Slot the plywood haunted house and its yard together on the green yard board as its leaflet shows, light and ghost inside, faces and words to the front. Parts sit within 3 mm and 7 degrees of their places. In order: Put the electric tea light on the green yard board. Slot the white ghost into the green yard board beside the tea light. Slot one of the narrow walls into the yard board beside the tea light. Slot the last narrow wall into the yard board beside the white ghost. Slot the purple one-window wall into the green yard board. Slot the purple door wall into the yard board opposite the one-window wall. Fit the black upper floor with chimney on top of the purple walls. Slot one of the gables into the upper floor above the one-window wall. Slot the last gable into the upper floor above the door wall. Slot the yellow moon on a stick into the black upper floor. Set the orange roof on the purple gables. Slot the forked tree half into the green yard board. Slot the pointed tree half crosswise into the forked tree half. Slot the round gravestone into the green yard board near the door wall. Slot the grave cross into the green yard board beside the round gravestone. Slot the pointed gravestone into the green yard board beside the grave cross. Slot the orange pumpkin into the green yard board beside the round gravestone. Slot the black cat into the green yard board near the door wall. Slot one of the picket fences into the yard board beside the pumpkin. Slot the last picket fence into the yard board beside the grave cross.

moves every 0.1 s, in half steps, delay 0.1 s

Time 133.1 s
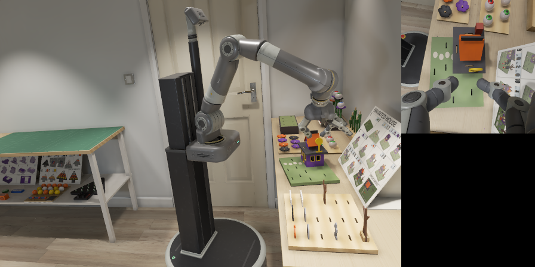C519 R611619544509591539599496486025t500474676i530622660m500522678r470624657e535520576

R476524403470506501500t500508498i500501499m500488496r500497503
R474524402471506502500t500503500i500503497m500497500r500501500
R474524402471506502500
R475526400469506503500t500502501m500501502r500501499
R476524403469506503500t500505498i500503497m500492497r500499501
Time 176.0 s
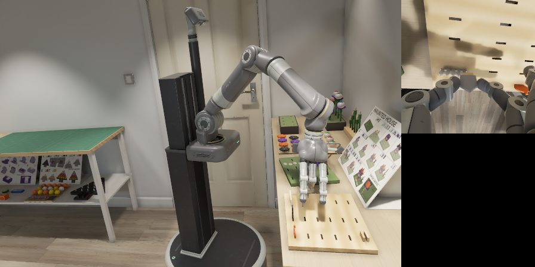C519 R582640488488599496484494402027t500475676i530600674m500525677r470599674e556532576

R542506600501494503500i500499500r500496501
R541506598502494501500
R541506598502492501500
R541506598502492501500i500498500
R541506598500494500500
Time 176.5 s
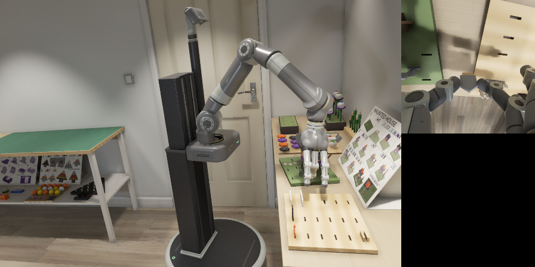C519 R594642516487599496490495401027t500475676i530598675m500525677r470594676e554526592

R538508594500494500500i500497501
R524526565502496501500
R509540531
R501532509
R499514502
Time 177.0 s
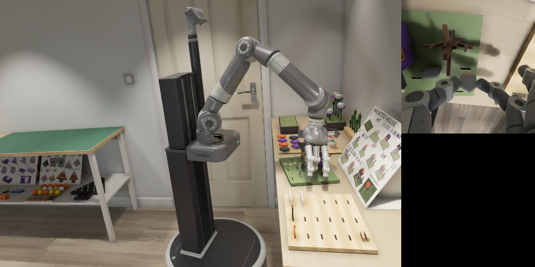C519 R601648533487599496494495400027t500475676i530595676m500525677r470594676e555526598

R500504500
R500502500
R500502500
hold
hold
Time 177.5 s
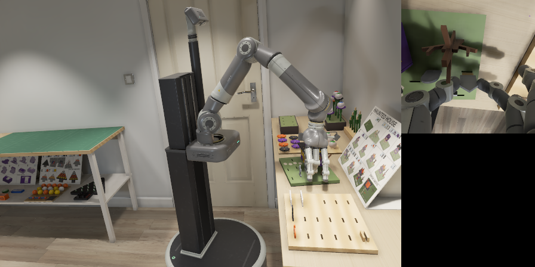C519 R601649533487599496494495400027t500475676i530595676m500525677r470594676e555526598

R499502502498498499500
R499506504496498500500
hold
R500504500
R499506497
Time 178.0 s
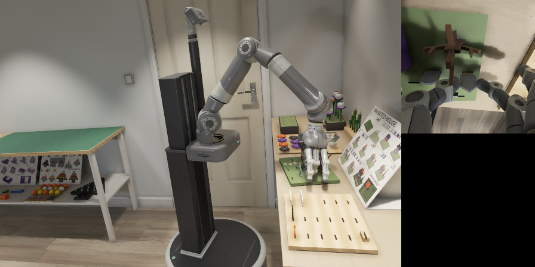C519 R601650534487599494495493400027t500475676i530595676m500525677r470594676e556526599

R498508499
R500510500
R500512500
R500512500
R500508500
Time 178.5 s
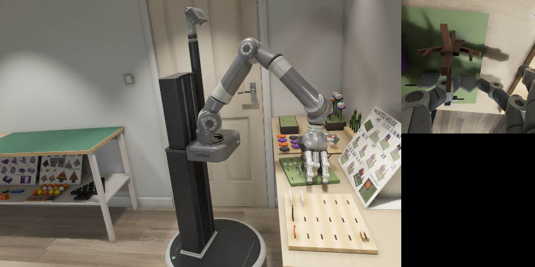C519 R600653534487599494494493400027t500475676i530595676m500525677r470594676e557527598

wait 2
Rt500506499m500492498
Rt500502499m500497499
R500498500t500499500m500501500
Rt500498500m500502500
Rt500497500m500503500
R500494500t500496500m500504500
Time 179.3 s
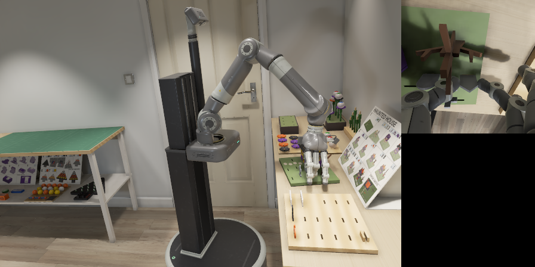C519 R600653534487599494494493400031t500473676i530595676m500527678r470594676e557527598

R503480499t500496500i500502499m500503500r500502499
R504468500t500496500i500515492m500501500r500514493
R506458500i500517491r500517491
R506456500i500517490m500501500r500521488
R503472499i500515490r500515490
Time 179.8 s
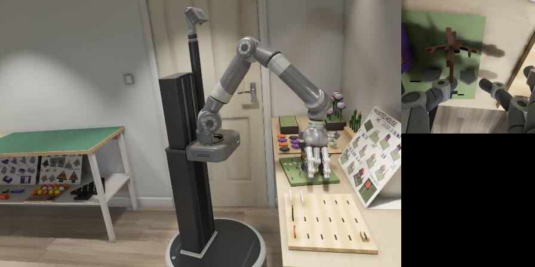C519 R602646534487599494494493400039t500468676i530608669m500530678r470608669e553524600

Ri500513490r500512491
Ri500510492r500506494
R500500500r500505496
R497498497500496500500t500495500m500504500r500505496
R485498473500472500500t500493500m500507500r500503497
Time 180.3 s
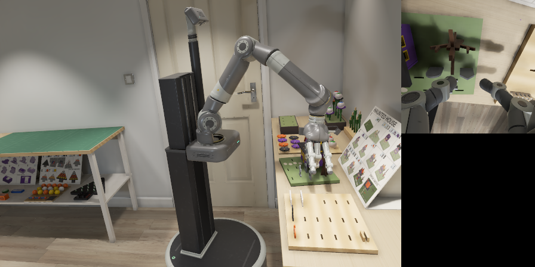C519 R602643533487599494495493400040t500467676i530624658m500531678r470620661e553524599

R470498445499446502500m500506500r500504497
R457496423501428503500
R452494415500416504500
R451494412499414504500
R451496417497416501500
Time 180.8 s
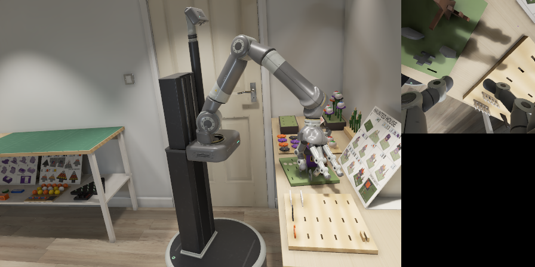C519 R593643518490599488546494411053t500461676i530624657m500537678r470624658e547522591

R454496420497420501500
R455494422497424503500
R459494424496426500500
R459496428496430500500
R459496430497432501500
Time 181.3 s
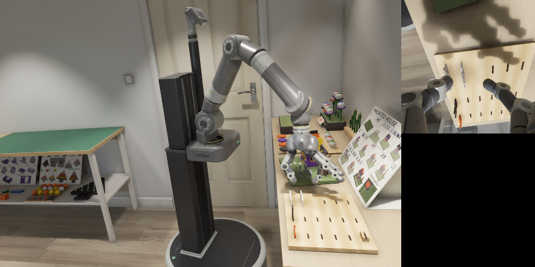C519 R580641494501598481597494475053t500461676i530624657m500537678r470624658e535520577

R461496429498432499500
R461496429496434499500
R460496431496434499500
R462496433496434499500
R460498431496434499500
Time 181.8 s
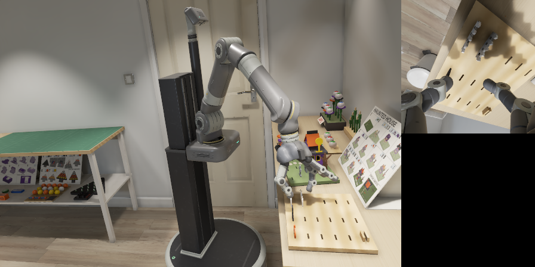C519 R569640475513598484592494539053t500461676i530624657m500537678r470624658e525523562

R461496429496432499500e468526440
R461496429497432497500e467534436
R463498430499432497500
R468500445499446497500
R480504464499466497500
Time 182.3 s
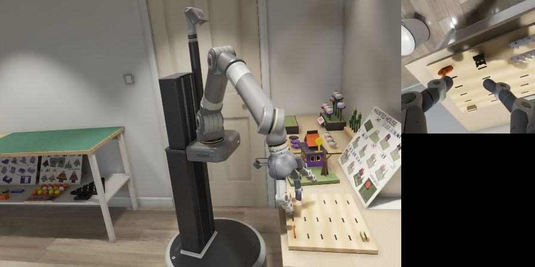C519 R558639455522597493550494586053t500461676i530624657m500537678r470624658e516532545

R486506475498476499500
R488508476498476499500
R487510473498476499500e470524467
R488508476498476499500e444530461
R489518479499482497500e436536460
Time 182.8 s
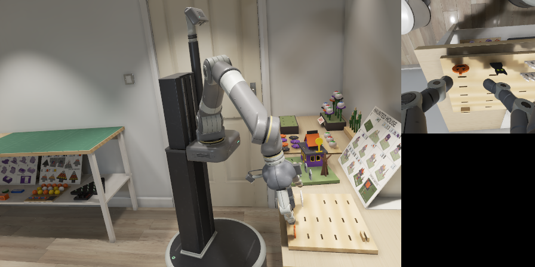C519 R554641448524597499526495596053t500461676i530624657m500537678r470624658e508539536

R499542487e452536464
R508546495e473528475
R507526498e490514487
Re497504497
hold
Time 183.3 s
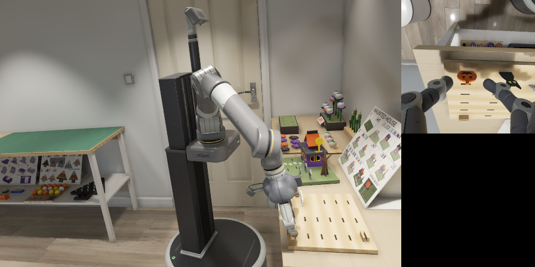C519 R554649446525597500521495598053t500461676i530624657m500537678r470624658e501545530

hold
R504510501
R506522500499500502500
R507526498
R507522498
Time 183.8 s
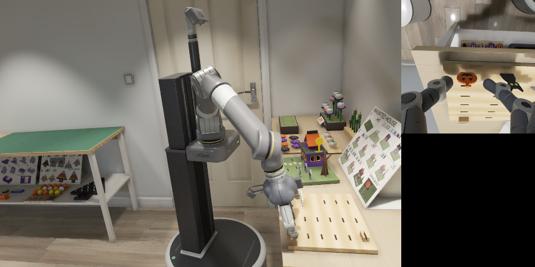C519 R555652446524597499521495598053t500461676i530624657m500537678r470624658e502546530

R503512499
R500504500
hold
hold
R502504501t500504500m500496500
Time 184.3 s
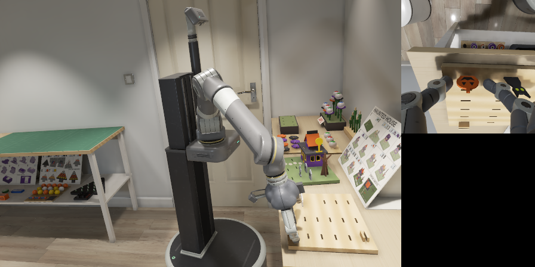C519 R556655445524597499521495598053t500461676i530624657m500537678r470624658e502548528

R502506501t500505500m500495500
R502504501t500505500
Rt500505500m500495500
R500500500t500505500m500495500
Rt500505500
